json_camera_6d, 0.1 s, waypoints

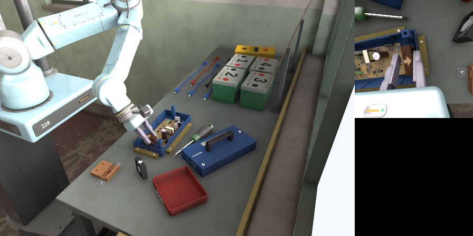R -93 68 857, 58 79 20, -45 52 -73, 25. Camera 582, -4 -83 -56
{"arm": {"position": [-0.093, 0.068, 0.857], "rotation": [0.680, -0.328, -0.656, -0.453, 0.516, -0.727], "gripper": 0.025}}

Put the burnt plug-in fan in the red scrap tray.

{"arm": {"position": [-0.092, 0.066, 0.858], "rotation": [0.681, -0.333, -0.653, -0.447, 0.517, -0.730], "gripper": 0.000}}
